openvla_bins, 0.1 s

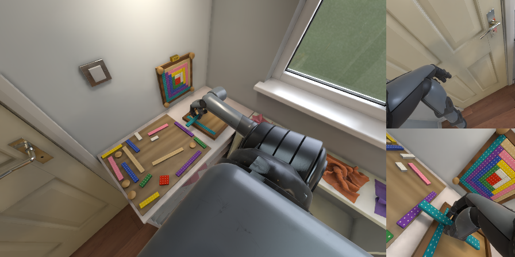R 22 -73 856, 0 63 77, -76 -50 41, 17, tips 17 31 124, 25 65 125, 6 64 124, -14 43 56. L -643 375 216, 0 63 78, 77 50 -40, 96, tips 17 13 122, 29 -106 123, 6 -107 125, -18 -107 121. Base. Head -50 51. Camera 694, 0 -63 -78

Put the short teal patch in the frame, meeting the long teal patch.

147 127 129 128 128 128 6 128 128 128 128 128 128 128 128 128 128 128 128 128 128 128 128 128 128 255 128 128 128 128 128 128 128 128 128 128 128 128 128 128 128 128 128
